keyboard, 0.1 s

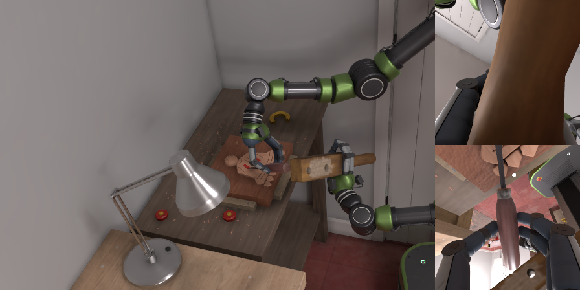R -13 1138 1271, 33 84 -43, 80 0 60, 22, tips 0 -19 145, 12 20 145, -12 20 146. L 189 1075 1264, 4 -74 67, -66 49 58, 0, tips 0 1 142, 12 -1 142, -12 -11 145. Base. Camera 1275, -10 63 77, 99 16 0

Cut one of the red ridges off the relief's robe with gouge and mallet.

R> x15 L> a1 r2 s4 i1 q2 j1
